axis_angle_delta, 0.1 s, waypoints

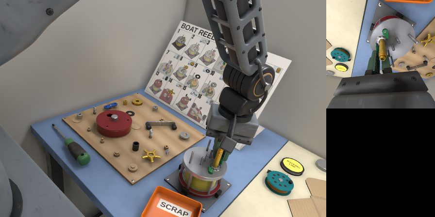R 517 -132 90, 0 1 -100, -53 85 1, 9. Base. Camera 58 -277 455, 70 49 -52, 64 -75 15

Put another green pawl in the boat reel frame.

position: 0.0 0.0 -0.7; rotation: -0.37 -0.93 -0.04 0.1; gripper: 0.6
base: 0.0 0.0 0.1
